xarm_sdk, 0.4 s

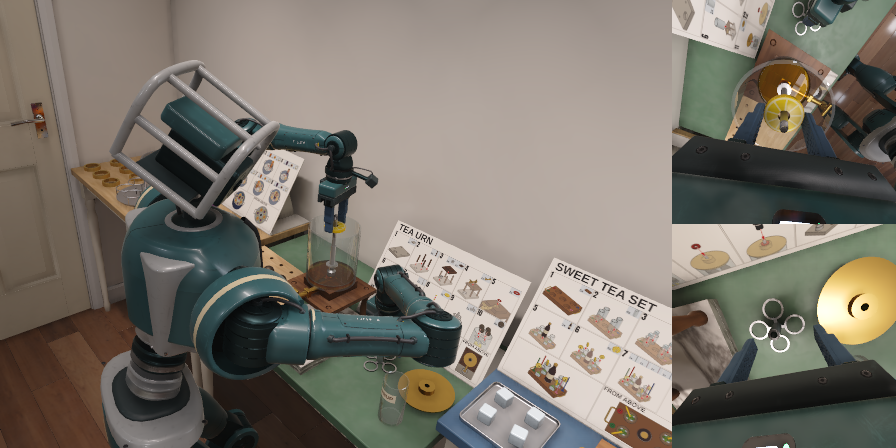R 483 -66 77, 14 4 -99, 21 -98 -1, 80. L 423 131 338, 1 0 -100, -89 -46 -1, 52. Base. Camera -192 -808 907, 49 74 -45, 85 -52 7
right.set_servo_cartesian([482.7, -66.1, 77.0, -179.6, -8.1, 12.2])
right.set_gripper_position(615)
left.set_servo_cartesian([423.0, 130.5, 338.2, -179.7, -0.3, -62.6])
left.set_gripper_position(404)
base.move(0.0, 0.0, 0.0)

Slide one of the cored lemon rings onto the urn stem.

right.set_servo_cartesian([482.6, -66.4, 76.7, -179.6, -8.1, 12.2])
left.set_servo_cartesian([423.1, 130.2, 294.5, -179.7, -0.3, -62.6])
left.set_gripper_position(393)
